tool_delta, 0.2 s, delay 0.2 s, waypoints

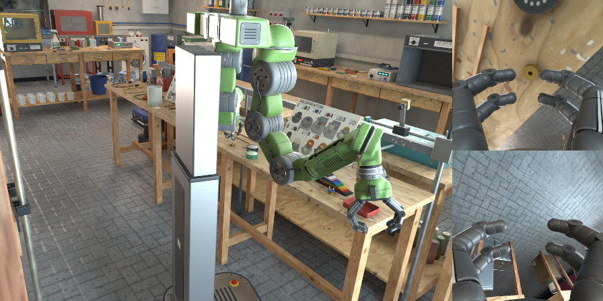R 434 553 867, 20 95 -24, 92 -26 -28, 50, tips 18 -33 132, 18 33 132, -18 33 132, -18 -33 132. L 73 696 1991, 5 98 21, -44 21 -87, 30, tips 18 23 131, 18 -23 130, -18 -23 130, -18 23 131. Base. Camera 1574, 2 37 93, 100 -5 0

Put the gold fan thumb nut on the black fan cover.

R500500500500500500501t501500500i500501500m500500500r500500500 L483509509499498489499t500501500i500500500m500500500r500500500 B500499500
